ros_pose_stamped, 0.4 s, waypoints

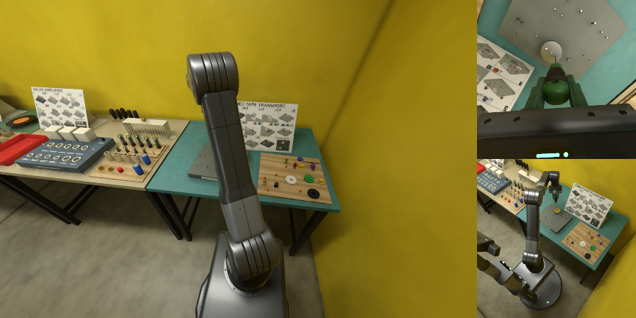R 621 235 1082, 0 0 -100, -64 77 0, 31. Base. Head 8 43. Camera -86 13 1527, 72 10 -69, 14 -99 0
pose: {position: {x: 0.6211, y: 0.2353, z: 1.0816}, orientation: {x: 0.340, y: -0.940, z: 0.001, w: 0.001}}
gripper: {position: 0.0315}
base: {forward: 0.0000, left: 0.0000, turn_left: 0.000}
head: {pan: 0.141, tilt: 0.759}

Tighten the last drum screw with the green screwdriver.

pose: {position: {x: 0.6210, y: 0.2352, z: 1.0877}, orientation: {x: 0.473, y: -0.881, z: -0.002, w: 0.001}}
gripper: {position: 0.0217}
base: {forward: 0.0001, left: -0.0001, turn_left: 0.000}
